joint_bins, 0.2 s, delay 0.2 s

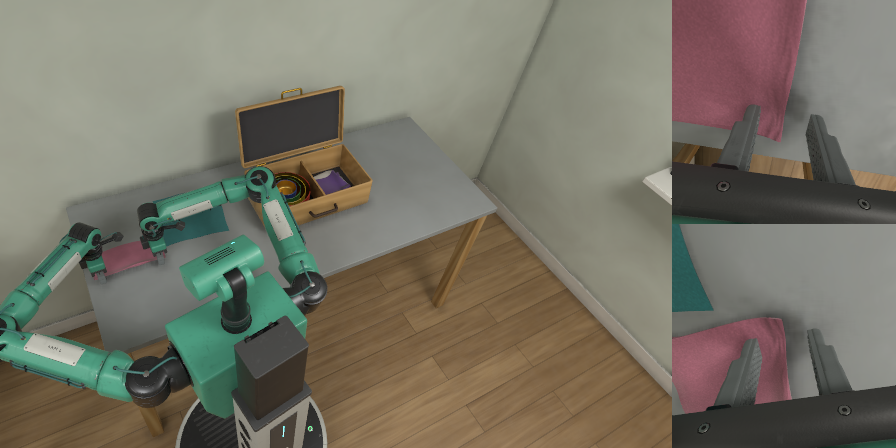R joints 106 13 -105 91 -74 78 -8, 573 24 825, 0 1 -100, -99 14 0, 39. L joints 99 43 -96 99 96 -88 -42, 602 216 825, 0 0 -100, -99 13 0, 39. Torso joints 440. Base. Camera -577 311 2293, 48 -46 -75, -60 -79 11

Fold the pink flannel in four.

131 129 131 130 131 131 129 106 131 129 131 131 131 124 129 106 128 128 128 128
